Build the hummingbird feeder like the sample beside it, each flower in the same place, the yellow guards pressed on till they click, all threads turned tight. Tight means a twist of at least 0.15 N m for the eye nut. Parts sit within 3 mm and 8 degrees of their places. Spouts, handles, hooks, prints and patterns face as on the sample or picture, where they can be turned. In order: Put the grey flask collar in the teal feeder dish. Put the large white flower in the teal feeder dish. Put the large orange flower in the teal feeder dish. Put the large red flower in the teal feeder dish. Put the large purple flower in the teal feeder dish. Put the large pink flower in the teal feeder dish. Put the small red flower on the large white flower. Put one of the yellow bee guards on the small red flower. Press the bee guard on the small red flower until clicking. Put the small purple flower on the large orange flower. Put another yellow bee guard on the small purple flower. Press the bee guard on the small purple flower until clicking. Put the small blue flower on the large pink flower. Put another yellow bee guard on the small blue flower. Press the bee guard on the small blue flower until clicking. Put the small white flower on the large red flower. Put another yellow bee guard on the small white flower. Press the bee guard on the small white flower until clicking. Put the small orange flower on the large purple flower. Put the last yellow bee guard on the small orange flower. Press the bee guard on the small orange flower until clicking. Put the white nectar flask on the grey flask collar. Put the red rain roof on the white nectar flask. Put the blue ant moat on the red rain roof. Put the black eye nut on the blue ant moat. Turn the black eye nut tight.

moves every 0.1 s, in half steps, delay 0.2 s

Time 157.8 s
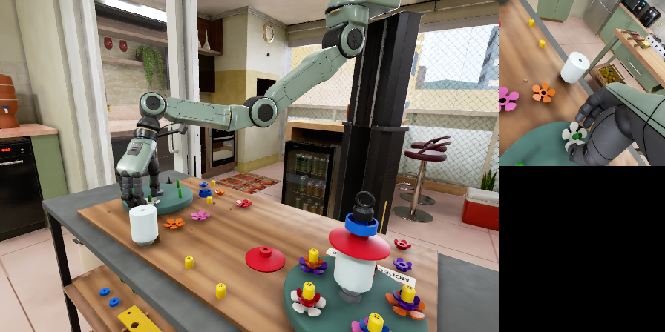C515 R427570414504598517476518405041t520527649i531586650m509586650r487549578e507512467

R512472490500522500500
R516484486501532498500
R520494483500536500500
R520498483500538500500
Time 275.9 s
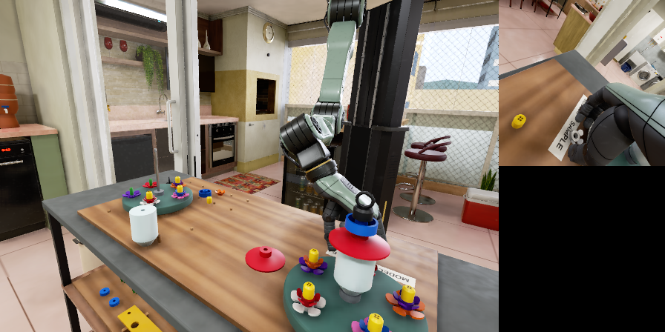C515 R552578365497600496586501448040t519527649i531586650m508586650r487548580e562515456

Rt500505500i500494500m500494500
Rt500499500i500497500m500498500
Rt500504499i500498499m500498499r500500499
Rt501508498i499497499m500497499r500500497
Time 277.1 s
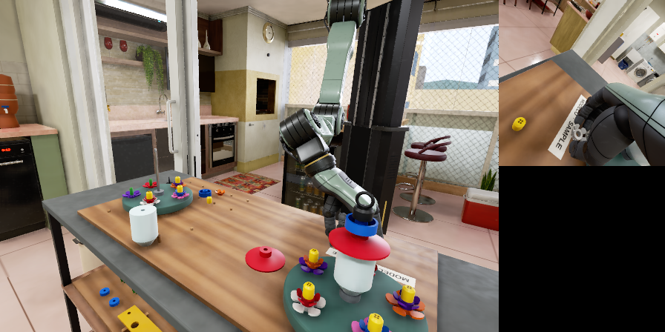C515 R550571367496600496581501441029t520532648i531580650m508580650r487549572e563517460

R443484563500536500500
R440490564502536501500r500501497
R441492562503536499500
R441494562501536498500
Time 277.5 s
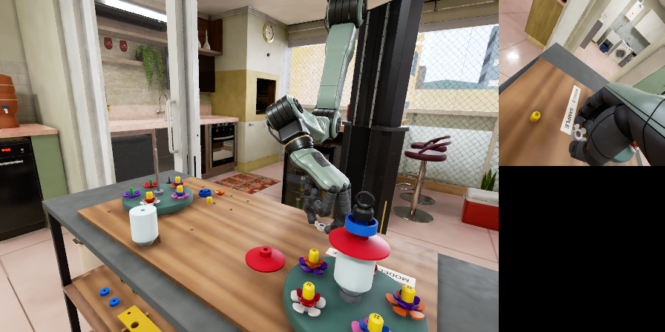C515 R536566382496600497559500419029t520532648i531580650m508580650r486550568e565522473

R440496564502536501500r500502499
R440494564502536501500
R440494564502536501500
R441496562502536501500
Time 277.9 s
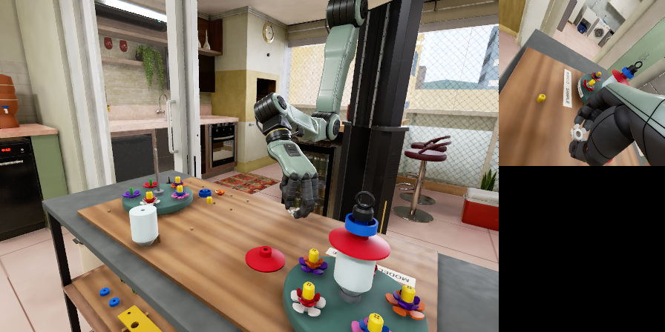C515 R525565395497600498538500408029t520532648i531580650m508580650r486552567e568524483

R441496562502536501500
R441494562502536501500
R442494565500536500500
R442494565500536500500
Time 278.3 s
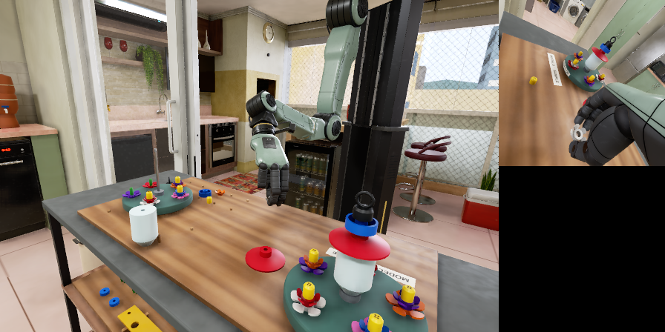C515 R512563408497600500511500401029t520532648i531580650m508580650r486552567e572525490

R441496562502536501500
R440496561502536501500
R440494561503536499500
R440494564503536499500
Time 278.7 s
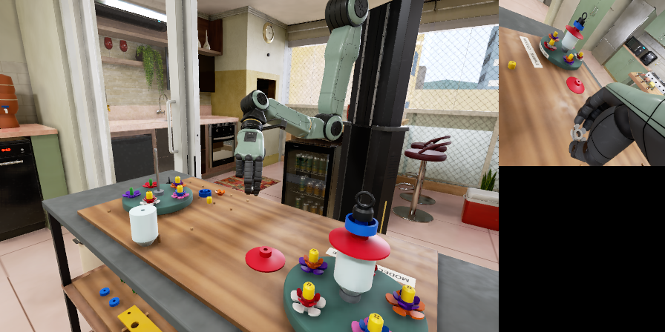C515 R499562423497600500483499401029t520532648i531580650m508580650r486552567e574526493

R440494561502536501500
R440496561502536501500
R438494560502536501500
R435494557502536501500
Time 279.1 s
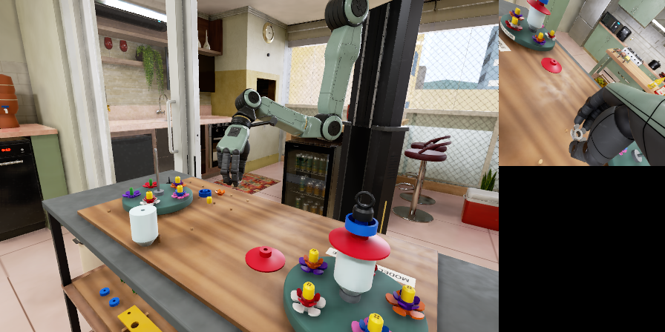C515 R486561437499600501457500410029t520532648i531580650m508580650r486552567e573526494

R433494553500536500500
R428494549502536501500
R426494543502536501500
R420494533501536503500
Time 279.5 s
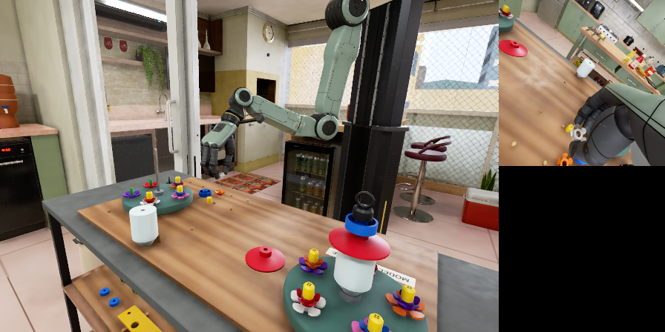C515 R469559450499600501431500427029t520532648i531580650m508580650r486552567e568525494

R417494523501536503500
R415494513500536500500
R414494506500536500500
R411494498501536503500
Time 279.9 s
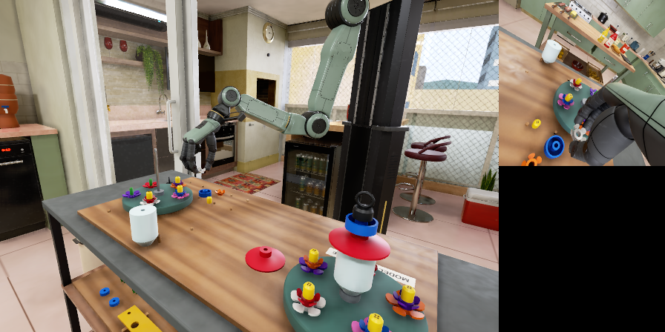C515 R451558455500600501414501449029t520532648i531580650m508580650r486552567e557523492

R412494491501536503500
R414494488499536502500
R415494486499534502500
R420496489501532503500
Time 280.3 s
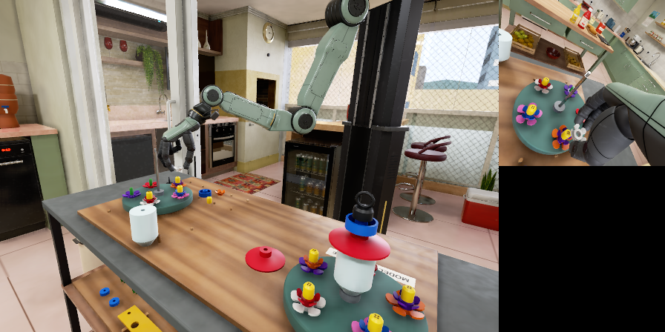C515 R434557454501600500404501472029t520532648i531580650m508580650r486552567e543518488

R429498490501530503500
R445500490501522503500
R462504492501514503500
R479504494499508502500
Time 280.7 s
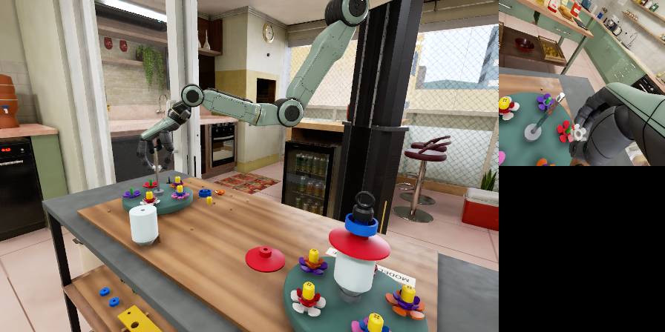C515 R418557452500600500400500494029t520532648i531580650m508580650r486552567e530511483

R491502495500504500500
hold
hold
hold
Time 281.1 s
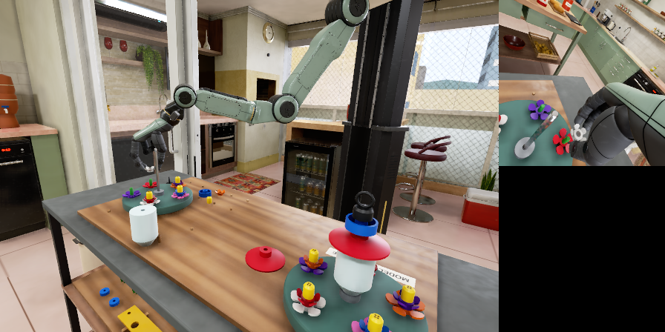C515 R416558451500600500400500497029t520532648i531580650m508580650r486552567e528509481

R501520498499502502500
R501540498499504502500
R501534498
R498516499
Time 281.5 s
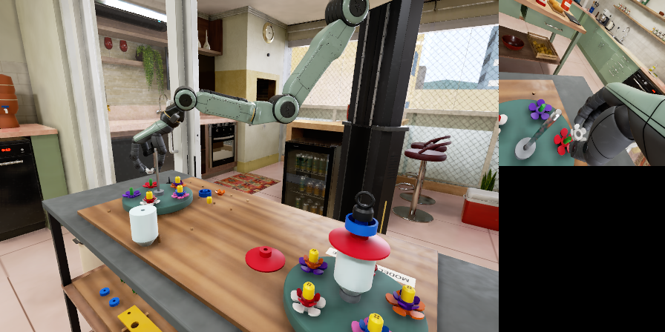C515 R416563451500600500400500499029t520532648i531580650m508580650r486552567e528510481

R500506500
R503504499
R503510499
R500516500
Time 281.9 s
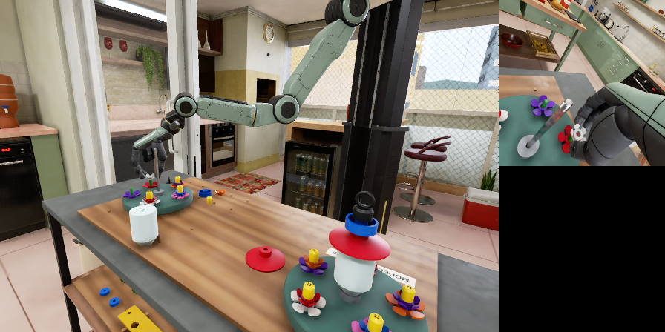C515 R416565451499600500400499499029t520532648i531580650m508580650r486552567e529510481

R498518499
R500518500
R500510500
hold
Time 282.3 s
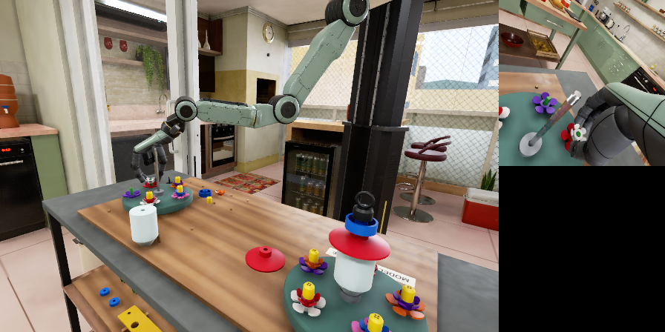C515 R416569451500600500400500499029t520532648i531580650m508580650r486552567e529510481

Rt500509498m499496499
hold
Rt500507499i500495499m500497499
Rt500502500i500498500m501499500
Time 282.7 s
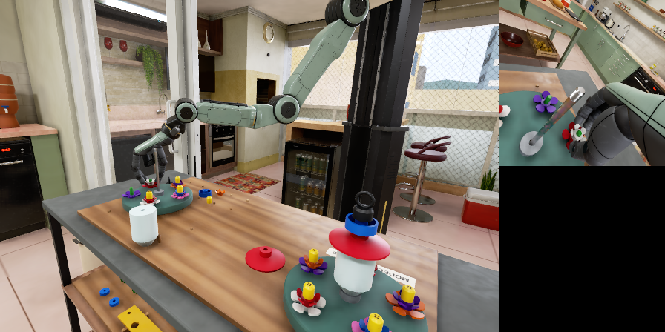C515 R416569451499600500400499499029t519532648i531580650m508580650r486552567e529510481

R500502500t501500500i500501500m501500500
Rt501500500m500501500
R500496500t501500500i500501500m500501500
R502474501t500499500i500501500m500501500
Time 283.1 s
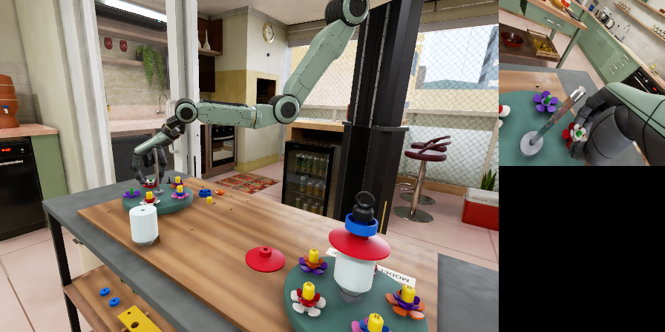C515 R416569451499600500400499499032t520530649i531581650m509581650r486552567e529510481

R508452502t500497500i500503500m500503500
R537448503
R567458505t500502500i500497500m500497500r500496513
R591478506i500497499m500498499
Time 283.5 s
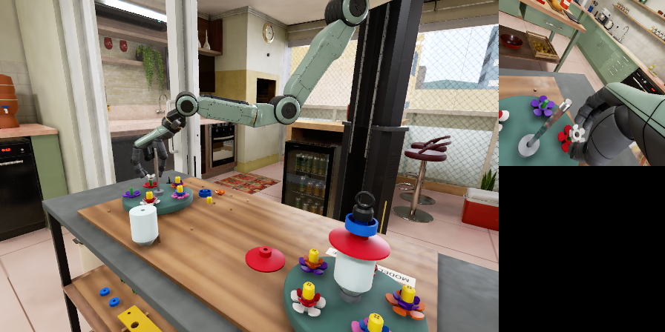C515 R419561451499600500400499499037t520528649i531583650m509584650r486552567e532512482

R602494507t500507499i499495499m500497499r500498509
R607504505t500502500i500498500m500498500r500500503
R606508500t500501500i500499500m500499500
R606512491t500504499i500498499m500498499r500500499
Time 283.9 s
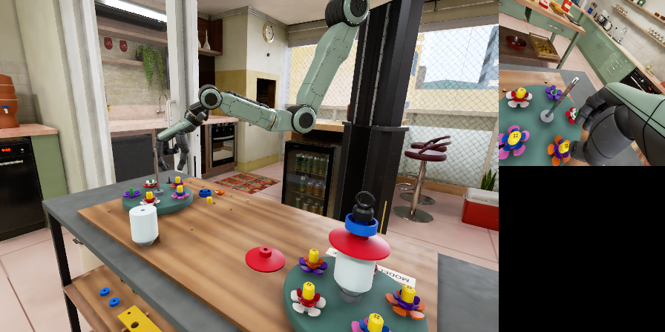C515 R440558452498600500400498499028t520533648i530579650m509580649r487548579e550521486

R606512482t500499500i500499500m499500500r500500501
R602510471502498496500t500502500i500498500m500499500r500500499
R598510462t500505499i500497500m500497500r500501497
R595510454t500499500i500501500m500500501r500500501
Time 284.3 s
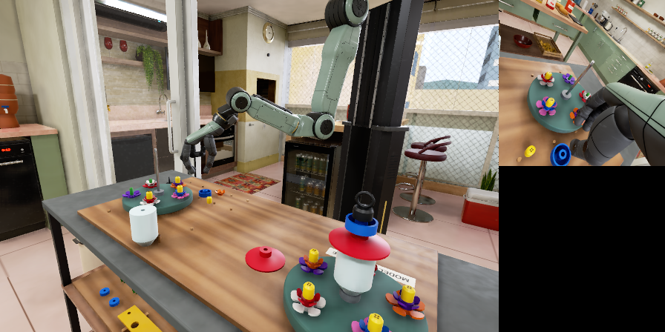C515 R466560448499600501400499498025t520534648i531577650m508579649r487548579e568525491

R595510450t500498501r500500501
R593510446
R591510445
R589510444
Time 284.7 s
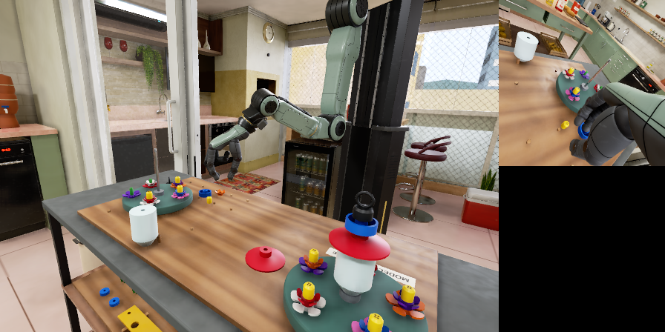C515 R486561437499600501400499498027t520533649i531578650m508579650r487548579e579526495

R590510443
R590510443498498499500
R590512443
R590510443
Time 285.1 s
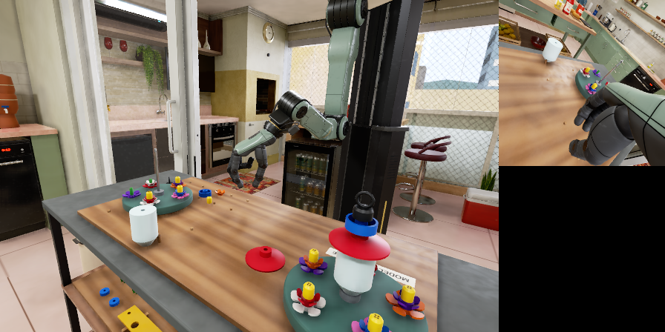C515 R503563426498600500400498498027t520533649i531578650m508579650r487548579e583526499

R591510441
R591510441
R589510440
R588510442
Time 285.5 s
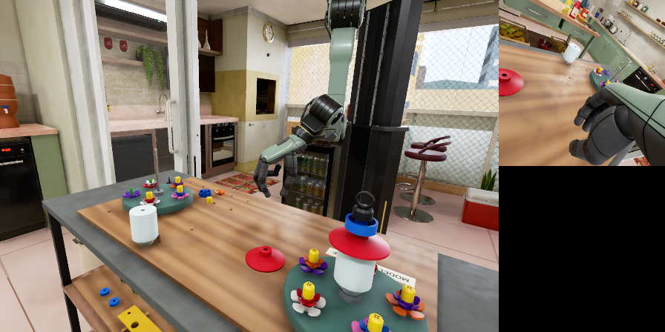C515 R523565413498600500400498497027t520533649i531578650m508579650r487548579e582526498

R590510443500498496500
R587510443
R585510444
R575512450
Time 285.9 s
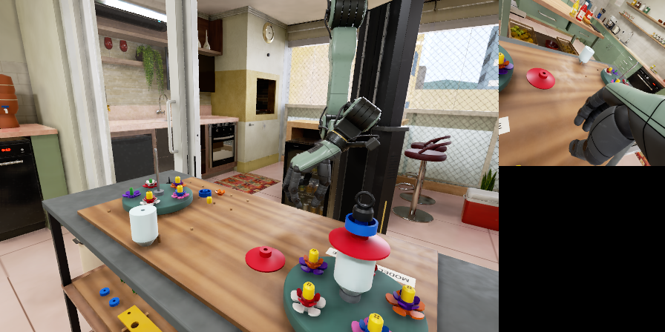C515 R543567401499600500400499497027t520533649i531578650m508579650r487548579e581526490

R563514460
R546518472
R527522482
R513516491
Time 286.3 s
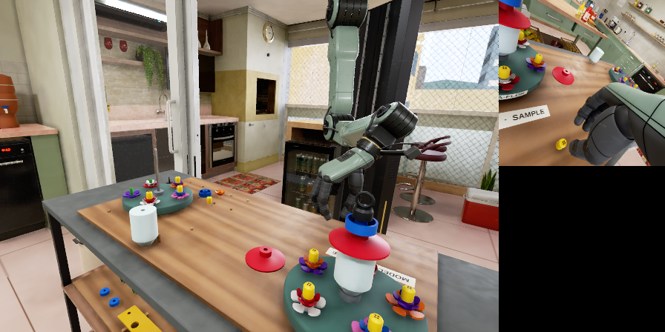C515 R557570391499600500400499497027t520533649i531578650m508579650r487548579e583525482

hold
R500500500500498500500
hold
R499500502500500500500
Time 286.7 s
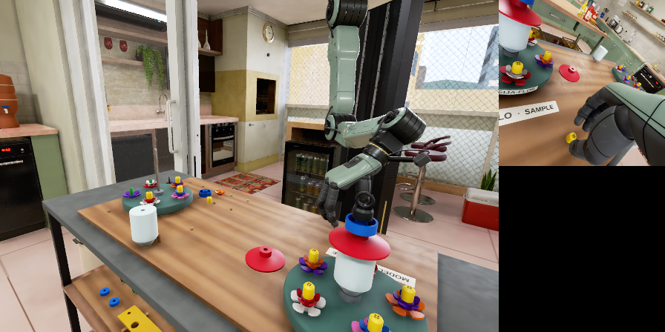C515 R558572391500600500400500496027t520533649i531578650m508579650r487548579e583525481

R499508502500506500500
R500516500500510500500t500503499i500499500m500498499
R501526498t500507499i500496500m500494499
R500534500t500506500m500495500
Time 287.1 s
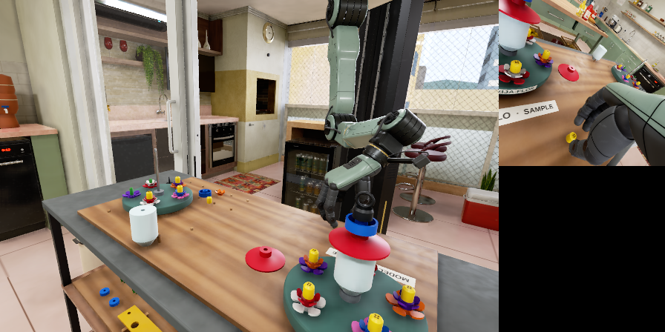C515 R558574391499600500400499500025t520535649i531578650m508578650r487548579e583525480

R500524500i500496500m500496500
R500510500t500503500i500495500m500496500
Rt500504500m500495500
Rt500504500i500495500
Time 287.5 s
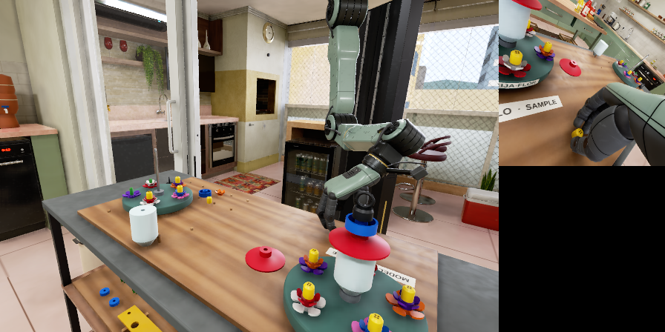C515 R558579391499600500400499501014t520540649i531573650m508573650r487548579e583525480

Rt499504500i500495500m500495500
Rt500499500i500499500m500495500
Rt500502499i500499499m500499499
Rt501507498i499498499m500499499r500500499
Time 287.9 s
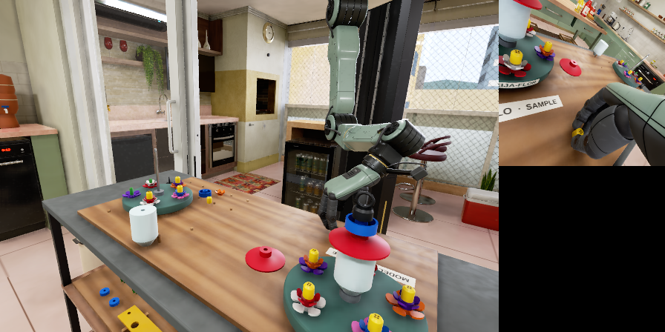C515 R558579391500600500400500500008t519541649i531569650m508568650r487548579e583525481

R499496502t501509498r500500496
R489480508500498500500t500507498
R478464518500496500500i499496499m500498499r500500496
R457466536500490500500t500505499r500500497
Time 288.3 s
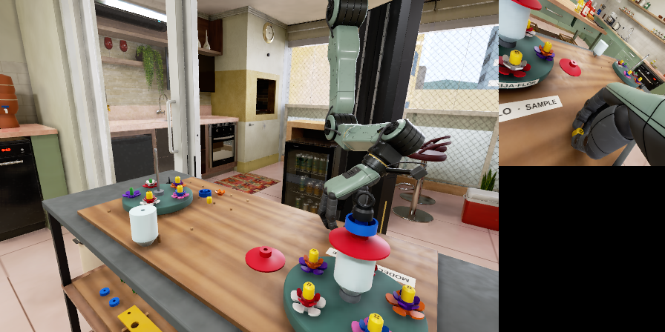C515 R557577391499600500400499500008t520543649i531570650m508569650r487549576e583525481

R435476552500484500500r500500497
R423484564500482500500m500497499r500501497
R416488567500480500500t501507498r500501497
R416488567499480502500t501508497m500497498r500501497
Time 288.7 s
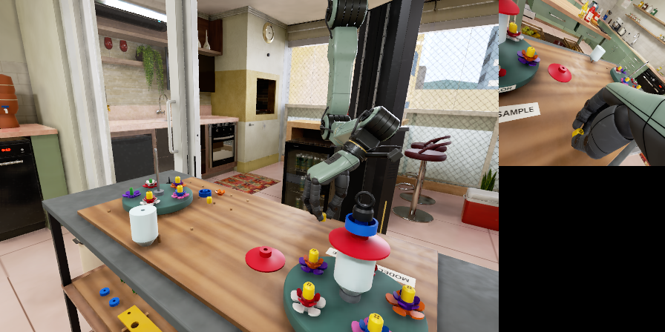C515 R544571402500600500401500489008t519543649i530570650m508569650r487549572e582526494

R419488566499480502500
R423490562501482503500t501507498i500496498r500501498
R428492558501484503500
R432492555499484502500
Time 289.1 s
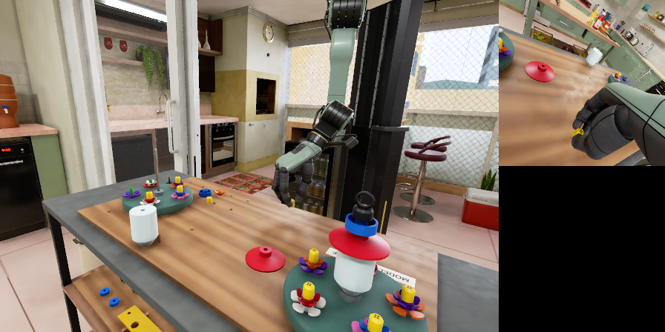C515 R526568416501600500403501474007t519543648i531570650m508569649r487550569e586526507

R433492553499484502500i499496499r500501499
R433494553501484503500
R432492553501484503500
R433492551501486503500
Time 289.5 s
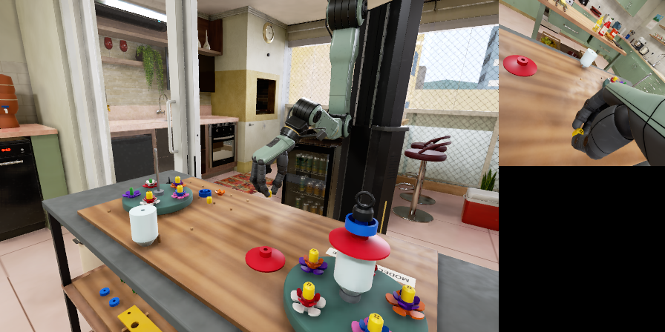C515 R509567430501600500408501460007t519543649i531569650m508569649r487551568e591525509

R433492553501486503500
R432492555500484500500
R429492556500482500500
R424490558501482503500
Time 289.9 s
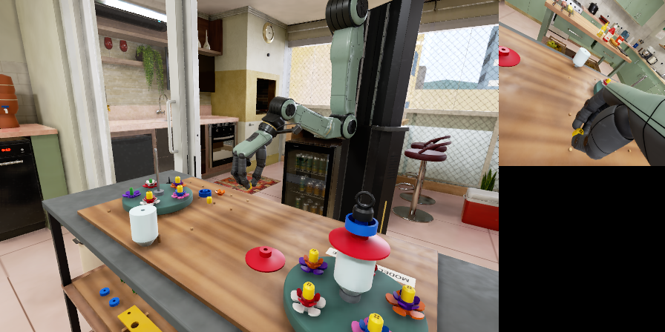C515 R496565440501600500413500451007t519543649i531569650m508569649r487551568e591526504

R421490558502482501500
R415490557502482501500
R409490555502480501500
R405490546502480501500
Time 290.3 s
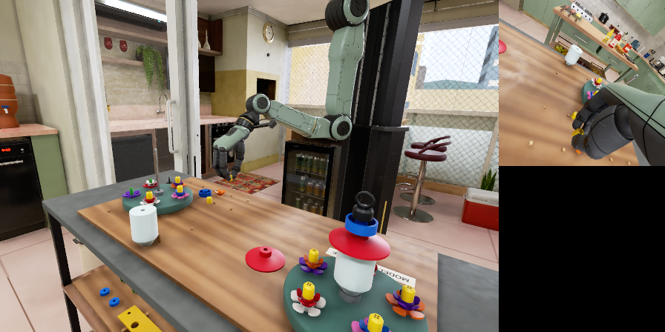C515 R478563453500600500421500439007t519543649i531569650m508569649r487551568e580526497

R401488535502482501500
R398488520502482501500
R396490505500480500500
R395490489500480500500
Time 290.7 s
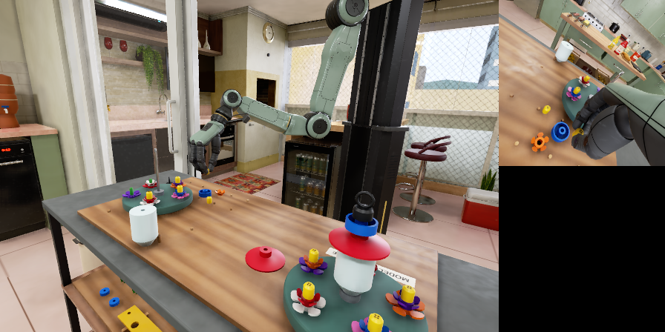C515 R457561461500600500431500428007t519543649i531569650m508569649r487551568e557523495

R398490480501482503500
R404490473501482503500
R411492472499482502500t502507498
R421494475499484502500
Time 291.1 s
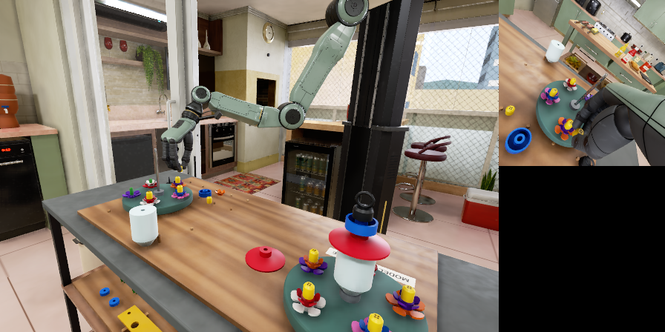C515 R431558457501600500444501417007t519543649i531569650m508569649r487551568e532513493

R430496478499488502500
R446500482499490502500
R461504484501494503500
R478506491501498503500
